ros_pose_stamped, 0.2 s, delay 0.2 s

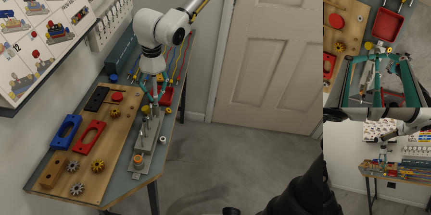R 482 -276 79, 1 0 -100, -98 18 -1, 8, tips 0 -11 198, 10 5 199, -8 5 199. Base. Camera 314 303 663, 17 -67 -72, -98 -21 -3
pose: {position: {x: 0.4820, y: -0.2758, z: 0.0790}, orientation: {x: -0.641, y: 0.768, z: -0.003, w: 0.003}}
gripper: {position: 0.0080}
thumb: {thumb_x: 0.0000, thumb_y: -0.0108, thumb_z: 0.1984}
index: {index_x: 0.0098, index_y: 0.0053, index_z: 0.1991}
middle: {middle_x: -0.0079, middle_y: 0.0050, middle_z: 0.1993}
base: {forward: 0.0000, left: 0.0000, turn_left: 0.000}

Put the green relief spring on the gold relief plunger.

pose: {position: {x: 0.4825, y: -0.2762, z: 0.0685}, orientation: {x: -0.640, y: 0.768, z: -0.006, w: 0.003}}
gripper: {position: 0.0000}
thumb: {thumb_x: 0.0000, thumb_y: 0.0000, thumb_z: 0.1944}
index: {index_x: -0.0054, index_y: -0.0030, index_z: 0.1927}
middle: {middle_x: 0.0078, middle_y: -0.0044, middle_z: 0.1920}
base: {forward: 0.0000, left: 0.0001, turn_left: 0.000}
